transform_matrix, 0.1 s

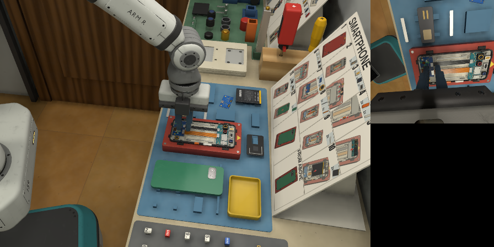R 558 8 43, 0 0 -100, 94 -33 0, 12. Base. Camera 428 -581 681, 15 67 -72, 98 -20 2
matrix: 0.327 0.945 0.001 0.558 0.945 -0.327 0.000 0.008 0.000 0.001 -1.000 0.043; gripper: 0.012
base: 0.000 0.000 0.000

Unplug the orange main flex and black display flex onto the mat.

matrix: 0.328 0.945 0.001 0.558 0.945 -0.328 -0.003 0.008 -0.002 0.002 -1.000 0.039
